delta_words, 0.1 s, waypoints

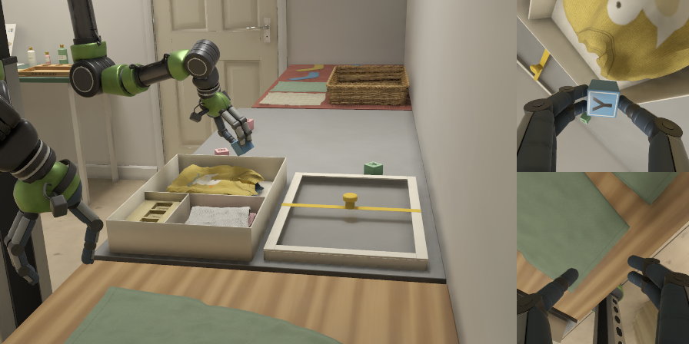R -301 397 784, 0 100 0, -83 0 -56, 65, tips 0 -41 145, 12 40 147, -12 40 147. L -61 425 1507, 52 84 -15, -46 43 78, 33, tips 0 25 145, 12 -25 146, -12 -25 146. Base. Camera 560, -1 32 95, 100 3 0

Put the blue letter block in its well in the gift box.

R away 1 tipaway 0 open 1t500501500i500500500m500500500 L left 20 near 60 tipnear 10 ccw 6 tipleft 1 close 14t500489497i500511497m500511497 B500500500
